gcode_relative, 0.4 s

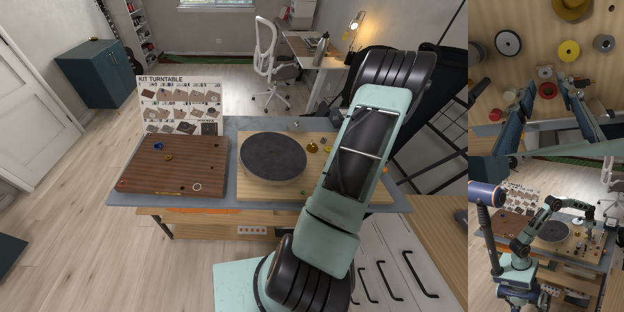R 472 -437 74, -1 -12 -99, 100 -3 -1, 40. Base. Camera -2 125 640, 66 -9 -74, -14 -99 0

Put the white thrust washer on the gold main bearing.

G91 G1 X-0.4 Y-1.2 Z0.7 A-0.4 B-0.4 C-7.0 S39.7
